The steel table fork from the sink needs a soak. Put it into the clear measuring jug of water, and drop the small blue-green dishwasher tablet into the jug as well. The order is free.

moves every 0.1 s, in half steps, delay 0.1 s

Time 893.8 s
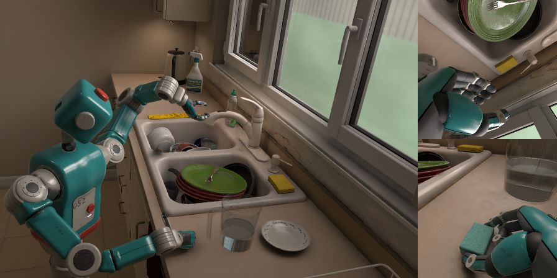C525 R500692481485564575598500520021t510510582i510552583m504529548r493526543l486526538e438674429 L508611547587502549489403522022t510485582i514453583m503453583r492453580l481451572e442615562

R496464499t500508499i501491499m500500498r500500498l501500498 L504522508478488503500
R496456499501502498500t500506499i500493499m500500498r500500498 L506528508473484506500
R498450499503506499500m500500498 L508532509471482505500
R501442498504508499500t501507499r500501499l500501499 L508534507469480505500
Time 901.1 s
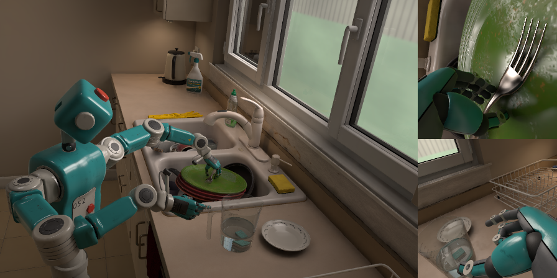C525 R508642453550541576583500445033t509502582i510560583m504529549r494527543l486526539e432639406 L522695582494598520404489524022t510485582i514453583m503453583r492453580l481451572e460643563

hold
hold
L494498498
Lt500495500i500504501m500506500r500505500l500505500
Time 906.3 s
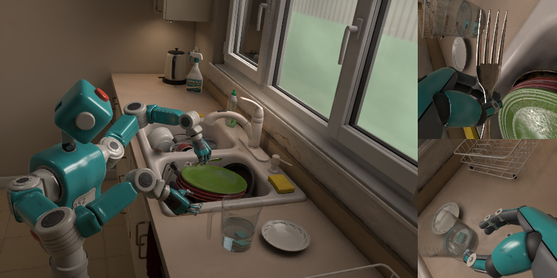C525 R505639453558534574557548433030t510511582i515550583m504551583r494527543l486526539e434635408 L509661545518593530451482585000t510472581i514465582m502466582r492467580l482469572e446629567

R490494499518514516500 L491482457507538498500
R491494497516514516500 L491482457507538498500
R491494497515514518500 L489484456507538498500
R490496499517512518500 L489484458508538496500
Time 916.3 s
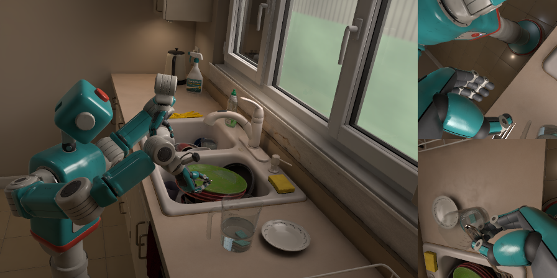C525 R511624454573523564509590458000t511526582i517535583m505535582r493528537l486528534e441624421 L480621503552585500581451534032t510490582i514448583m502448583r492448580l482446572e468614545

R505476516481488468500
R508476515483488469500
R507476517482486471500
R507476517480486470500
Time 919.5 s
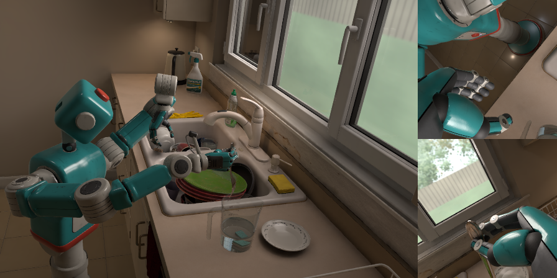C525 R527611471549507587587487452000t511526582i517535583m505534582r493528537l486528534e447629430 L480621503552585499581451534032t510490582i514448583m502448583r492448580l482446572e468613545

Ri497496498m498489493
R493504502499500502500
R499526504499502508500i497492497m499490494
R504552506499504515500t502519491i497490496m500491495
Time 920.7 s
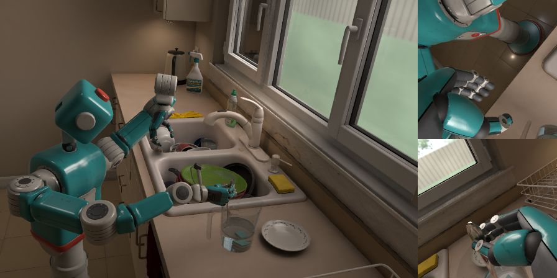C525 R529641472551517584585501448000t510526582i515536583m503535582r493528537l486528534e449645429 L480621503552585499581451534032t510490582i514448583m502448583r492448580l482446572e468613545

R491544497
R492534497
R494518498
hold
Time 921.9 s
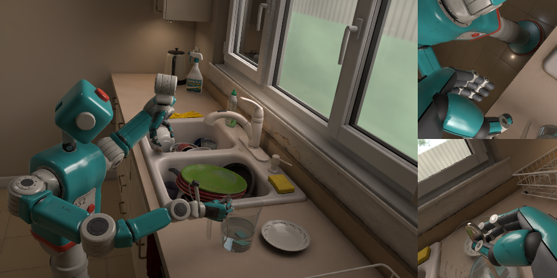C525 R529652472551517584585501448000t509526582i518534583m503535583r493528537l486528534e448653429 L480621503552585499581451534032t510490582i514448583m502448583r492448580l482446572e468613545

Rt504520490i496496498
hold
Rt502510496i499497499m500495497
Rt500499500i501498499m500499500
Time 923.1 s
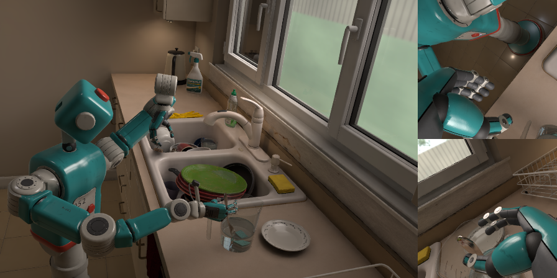C525 R529652472551517584585501448033t509509582i518552583m503552583r493527540l485527536e448653429 L480621503552585499581451534032t510490582i514448583m502448583r492448580l482446572e468613545

Rr500500502l500500501
hold
R494490498r500500501
R491474495r500500501l500500501
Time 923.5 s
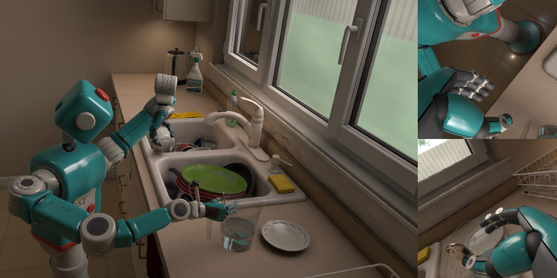C525 R529652472551517584585501448034t509509582i516553583m504553583r493527542l485526538e448653429 L480621503552585499581451534032t510490582i514448583m502448583r492448580l482446572e468613545

R489460490r500500501
R486448485
R483440482l501499501
R482434479
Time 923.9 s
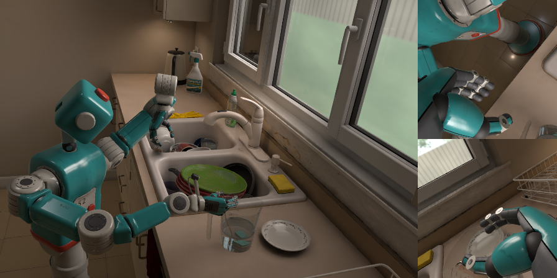C525 R528645470551517584585501448034t509509582i516553583m504553583r493527543l485526539e447648426 L480621503552585499581451534032t510490582i514448583m502448583r492448580l482446572e468613545

R480436477
R478442476
R480450477
R484458480
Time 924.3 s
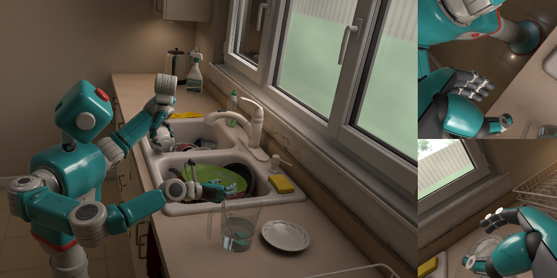C525 R525632465551517584585501448034t510509582i516553583m504553583r493527543l486525540e445639421 L480621503552585499581451534032t510490582i514448583m502448583r492448580l482446572e468614545

R486470485
hold
R494496498
hold
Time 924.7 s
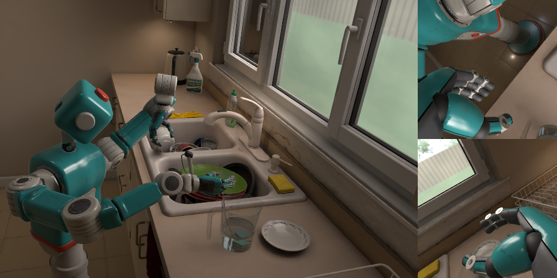C525 R523626462551517584585501448034t510509582i516553583m504553583r493527543l486525540e443635419 L480621503552585499581451534032t510490582i514448583m502448583r492448580l482446572e468614545

hold
hold
hold
hold
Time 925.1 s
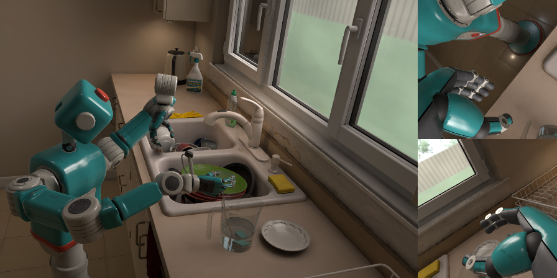C525 R523626462551517584585501448034t510509582i516553583m504553583r493527543l486525540e443635419 L480621503552585499581451534032t510490582i514448583m502448583r492448580l482446572e468614545

hold
hold
hold
hold
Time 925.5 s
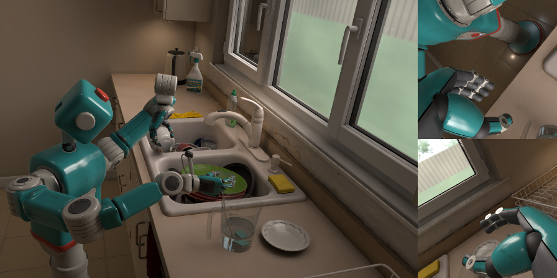C525 R523626462551517584585501448034t510509582i516553583m504553583r493527543l486525540e443635419 L480621503552585499581451534032t510490582i514448583m502448583r492448580l482446572e468614545

hold
hold
hold
hold
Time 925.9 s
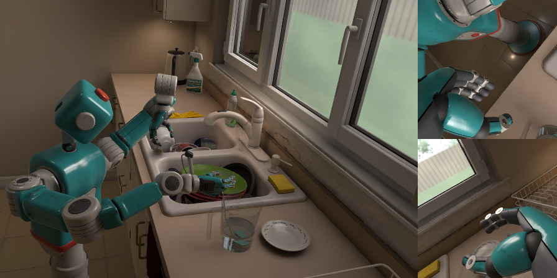C525 R523626462551517584585501448034t510509582i516553583m504553583r493527543l486525540e443635419 L480621503552585499581451534032t510490582i514448583m502448583r492448580l482446572e468614545

hold
hold
hold
hold
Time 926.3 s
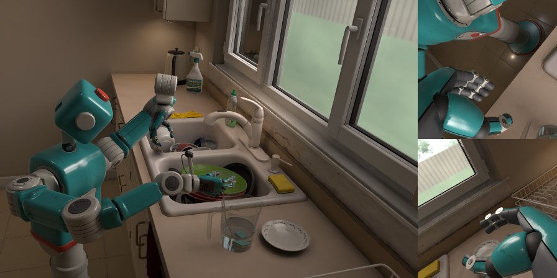C525 R523626462551517584585501448034t510509582i516553583m504553583r493527543l486525540e443635419 L480621503552585499581451534032t510490582i514448583m502448583r492448580l482446572e468614545

hold
hold
hold
hold
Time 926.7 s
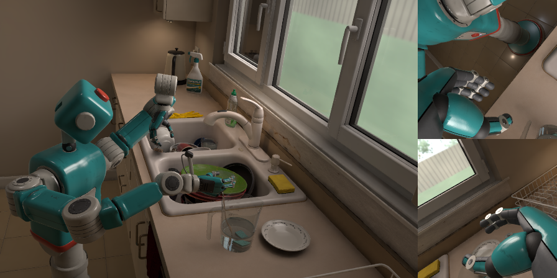C525 R523626462551517584585501448034t510509582i516553583m504553583r493527543l486525540e443635419 L480621503552585499581451534032t510490582i514448583m502448583r492448580l482446572e468614545

done
